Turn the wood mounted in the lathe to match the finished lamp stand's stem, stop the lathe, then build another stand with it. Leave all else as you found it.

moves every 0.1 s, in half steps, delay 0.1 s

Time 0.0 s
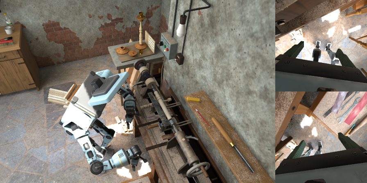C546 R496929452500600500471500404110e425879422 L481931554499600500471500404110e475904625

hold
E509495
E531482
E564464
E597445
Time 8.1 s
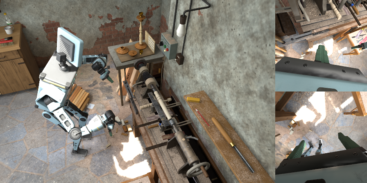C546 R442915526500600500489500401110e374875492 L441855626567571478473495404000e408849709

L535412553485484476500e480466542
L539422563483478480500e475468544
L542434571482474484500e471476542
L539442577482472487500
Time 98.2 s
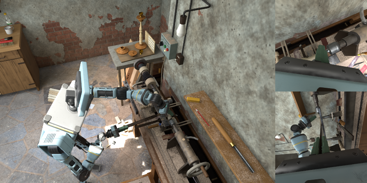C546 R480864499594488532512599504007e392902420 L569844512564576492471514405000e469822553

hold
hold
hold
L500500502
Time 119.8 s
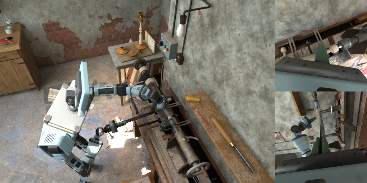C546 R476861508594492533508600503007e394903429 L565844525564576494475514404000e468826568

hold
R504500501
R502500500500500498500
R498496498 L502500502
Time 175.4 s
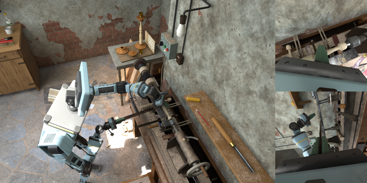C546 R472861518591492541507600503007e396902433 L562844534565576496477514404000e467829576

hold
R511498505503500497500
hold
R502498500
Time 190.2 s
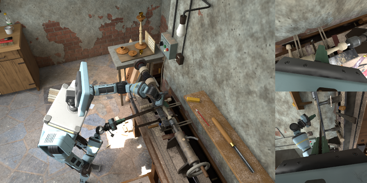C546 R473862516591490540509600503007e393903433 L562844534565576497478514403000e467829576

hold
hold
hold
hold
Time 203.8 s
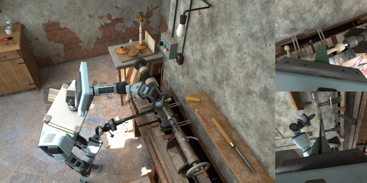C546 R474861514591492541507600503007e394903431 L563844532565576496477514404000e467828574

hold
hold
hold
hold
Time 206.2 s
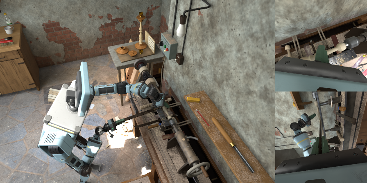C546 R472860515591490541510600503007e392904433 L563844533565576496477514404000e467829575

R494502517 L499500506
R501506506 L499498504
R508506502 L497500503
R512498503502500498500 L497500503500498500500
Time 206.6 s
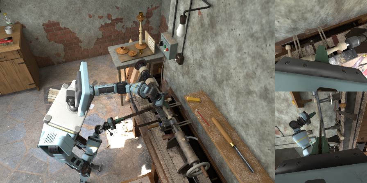C546 R471862518591490541509600503007e391904434 L563844533565576496477514404000e467829576

R509498504 L499500504
R506500501 L499500504
R504500501 L499500506
L499500506
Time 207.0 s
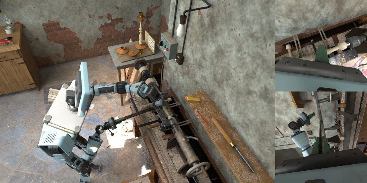C546 R472862519591490541509600504007e392903435 L562844534565576497478514403000e467829577

L499500504
L499500504
R504500501499500496500 L499500504
L499500504
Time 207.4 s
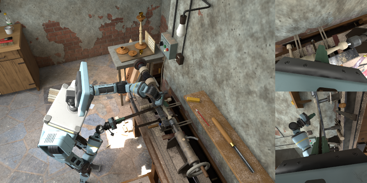C546 R473862519591490541509600503007e392903435 L562844535565576497478514403000e467829577

hold
hold
hold
R504500501 L500500500
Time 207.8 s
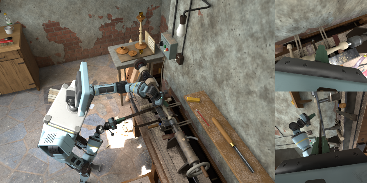C546 R473862519591490541509600503007e392903435 L562844536565576497478514403000e466829578

hold
hold
hold
hold
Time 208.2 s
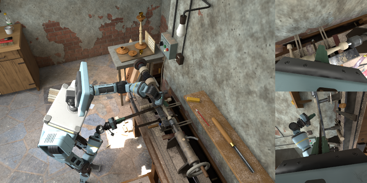C546 R473862519591491541509600503007e392903435 L561843536565576497478514403000e466829578

R502500500501500496500
hold
hold
hold
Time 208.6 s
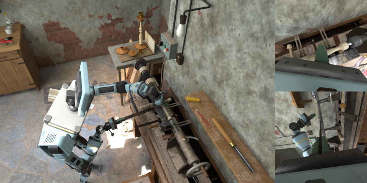C546 R473862519591490541510599503007e392903435 L562844536565576497478514403000e466829578

hold
hold
hold
R503496503500500500500
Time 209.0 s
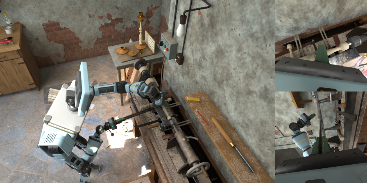C546 R473863519591489541510599503007e392903435 L562844536565576497478514403000e466829578

L500502500
R504500501
R504500501
L502500500
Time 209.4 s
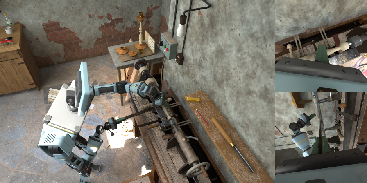C546 R473862519591490541509600504007e392903436 L562844536565576497478514403000e466829578

hold
hold
hold
hold
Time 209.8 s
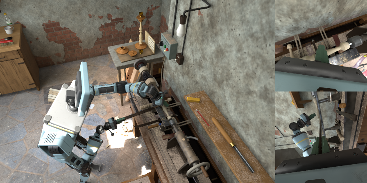C546 R473862519591490541510599503007e392903435 L562844536565576497478514403000e466829578

hold
R494492499500500502500
R487486495499500504500
R487488495
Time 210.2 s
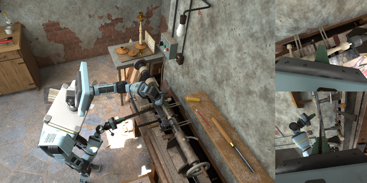C546 R472861519591492541508600503007e392903435 L562844536565576497478514403000e467829578

hold
hold
hold
hold
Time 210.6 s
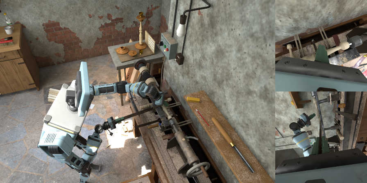C546 R471861518591493541507600503007e392903435 L562844536565576497478514403000e466829578

hold
hold
R497496503501500496500
R496496507502500492500 L500500502
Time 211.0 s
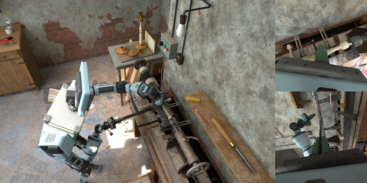C546 R471861518591493541507600502007e392903436 L562844536565576497478514403000e466829578

R495496511
R495494511 L498500502
R498490508502500498500 L498498502
R502490502500500500500
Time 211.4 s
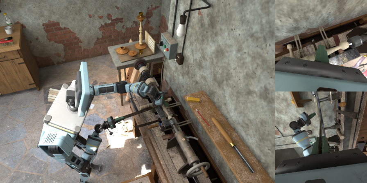C546 R470861521591492541508600502007e391903438 L562844536565576497478514403000e466829578

R506494499e515496499 L500500502
R506500499500500498500e513496499 L500500502500498500500
R506500501e506498501 L500500502
R506502501e500498502 L500500502
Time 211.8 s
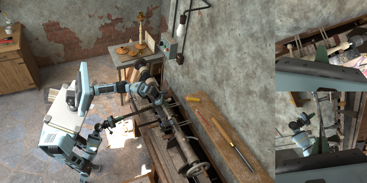C546 R471860521591493541506600502007e393903438 L562844537565576497479514403000e466829578

hold
L500500502
L499500504
hold
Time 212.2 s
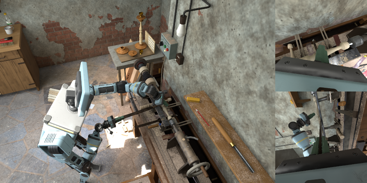C546 R471860521591493541507600502007e393903437 L561844537565576497479514403000e466829579

R506500501 L502502502
L502502502
hold
L500500502
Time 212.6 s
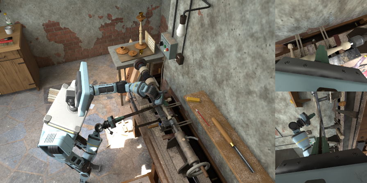C546 R471860521591493541507600502007e393903437 L561844537565576497479514403000e466830579

L500500502
hold
L500500502
R505502503500500498500
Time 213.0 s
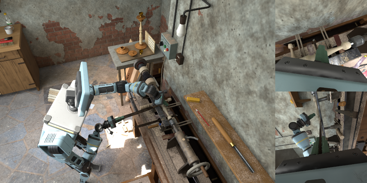C546 R471860521591493541507600503007e393903438 L561844538565576497479514403000e466830579

L502502502
hold
R503498503501500496500 L500500500
hold
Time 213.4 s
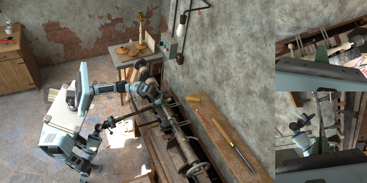C546 R471861521591492541507600503007e392903437 L561844538565576497479514403000e466830579

hold
R502494500502500498500
hold
hold
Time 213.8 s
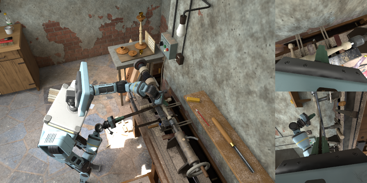C546 R471861521591492541507600503007e392903438 L561844538565576497479514403000e466830579

R502498500
hold
R504498501498500498500
R506502499 L502502500
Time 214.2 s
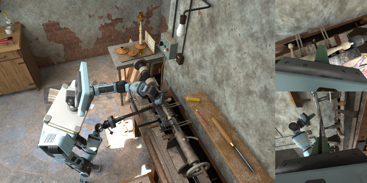C546 R471861521591492541507600503007e392903437 L561844538565576497479514403000e466830579

hold
hold
hold
hold
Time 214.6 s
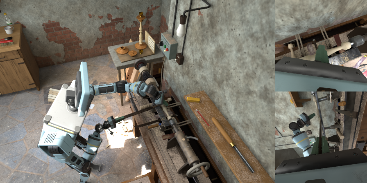C546 R471860521591493541507600502007e393903437 L561844538565576497479514403000e466830579

hold
hold
hold
R502500500503500497500
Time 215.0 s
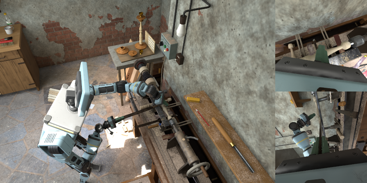C546 R471861521591492541507600503007e392903437 L561844538565576497479514403000e466830579

R502498500501500496500
hold
hold
hold
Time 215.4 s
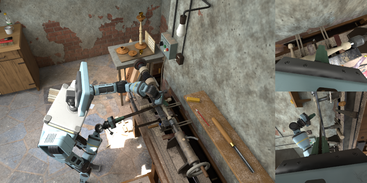C546 R471861521591492541508600503007e392903437 L561844538565576497479514403000e466830579

hold
hold
R503498503
R505498503500502498500
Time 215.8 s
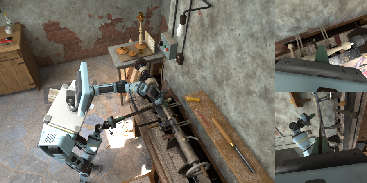C546 R471861521591492541508600503007e392903437 L561844538565576497479514403000e466830579

R505500503
hold
hold
R506498501
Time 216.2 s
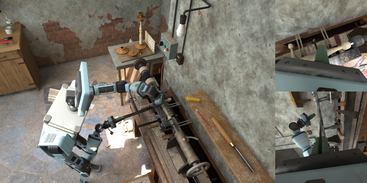C546 R471861521591491541508600503007e392903438 L561844538565576497479514403000e466830579

hold
hold
hold
hold
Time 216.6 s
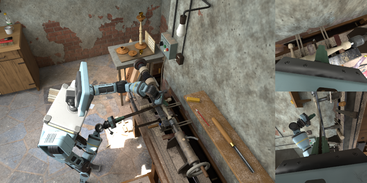C546 R472861521591492541508600503007e392903438 L561844538565576497479514403000e466830579

R505502503
R504506501496500499500
hold
hold
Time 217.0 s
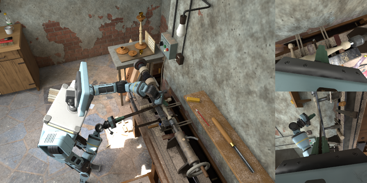C546 R472861521591492541508600503007e392903438 L561844538565576497479514403000e466830579

hold
R504500501
hold
hold
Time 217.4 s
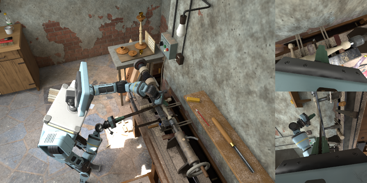C546 R472861521591492541508600502007e392903438 L561844538565576497479514403000e466830579

hold
hold
R496496499
R490494498500502502500
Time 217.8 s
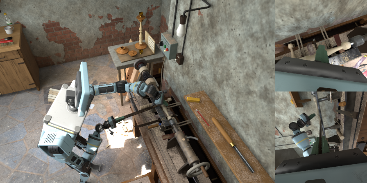C546 R472861521591492541508600502007e392903438 L561844538565576497479514403000e466830579

hold
R494496499
hold
hold
